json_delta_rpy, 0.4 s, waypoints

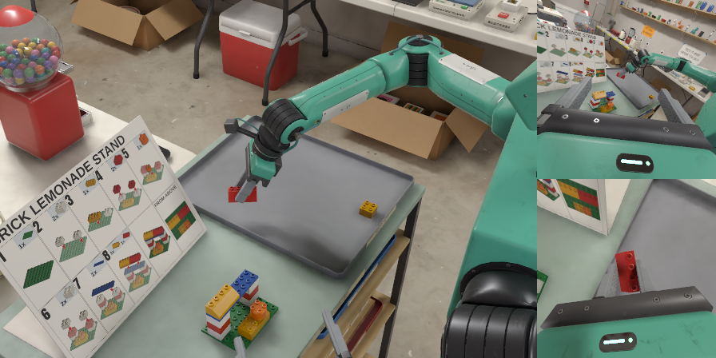R 651 -118 84, 38 23 -90, 50 -86 -1, 31. L 326 341 328, 63 -77 -7, -75 -63 21, 110. Camera 118 803 1029, 34 -68 -65, -89 -46 1

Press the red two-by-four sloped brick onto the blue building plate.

{"right": {"position": {"x": -66.9, "y": 88.1, "z": 21.3}, "rotation": {"roll": 0.0, "pitch": -0.1, "yaw": 25.6}, "grip": 0.19}, "left": {"position": {"x": 0.5, "y": 0.2, "z": -0.1}}}
